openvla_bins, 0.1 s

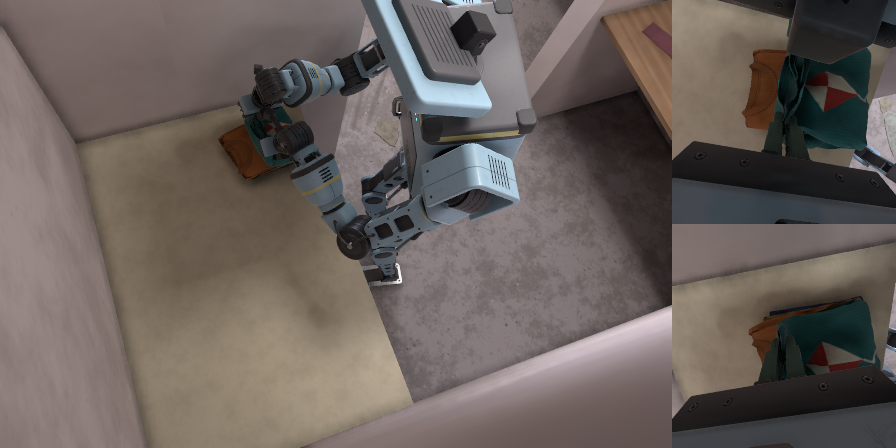R -249 -316 1739, -38 24 89, 84 -32 44, 7. L -198 -221 1712, -46 1 89, 84 -32 43, 6. Base. Camera 1670, 11 -36 -93

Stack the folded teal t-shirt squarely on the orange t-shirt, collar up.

123 131 131 131 136 124 14 123 131 131 132 136 125 11 128 128 128
